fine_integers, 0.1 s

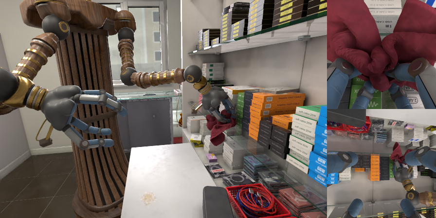R 730 -390 1114, 44 76 -47, -44 64 63, 109, tips 0 -65 179, 64 0 179, 0 64 179, -64 0 179. L 898 152 1015, 45 46 -76, -88 11 -46, 14, tips 0 17 178, 21 -1 178, 1 -17 180, -18 2 179. Camera 1159 -672 1273, -61 75 -24, 78 62 -4
72961,-39007,111394,-2928,22416,10778,10926,0,-6455,17867,6428,2,17918,3,6431,17918,-6429,3,17919,89803,15237,101505,-17292,17225,8,1445,0,1661,17752,2066,-124,17845,113,-1744,18000,-1841,169,17883

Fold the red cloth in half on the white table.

72933,-39103,111376,-2915,22414,10777,10977,0,-6457,17862,6467,1,17922,3,6468,17923,-6467,3,17923,88471,15664,101317,-17276,17225,24,58,0,1023,17427,835,14,17253,-43,-245,17175,-648,-12,17249
